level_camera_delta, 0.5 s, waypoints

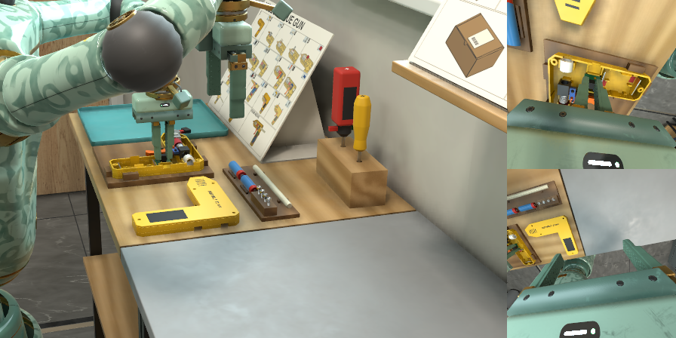R -37 355 1205, 0 100 1, 32 1 -95, 110. L -169 571 1548, 0 100 2, -95 0 -31, 11. Base. Camera 616, 1 36 93, 100 -2 0

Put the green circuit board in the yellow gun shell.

R500500500 L500503500500500500515 B500500500
